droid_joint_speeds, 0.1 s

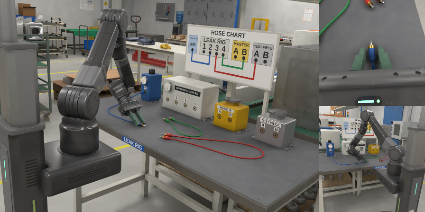R joints -33 55 86 133 -75 145, 452 123 16, 8 -79 -61, -99 -10 0, 27. Torso joints 449. Base. Camera -491 -1040 549, 65 71 -28, 75 -66 5

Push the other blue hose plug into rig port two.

[0.00, 0.00, 0.00, 0.00, 0.00, 0.00, 1.00, 0.000, 0.000, 0.000, 0.00]
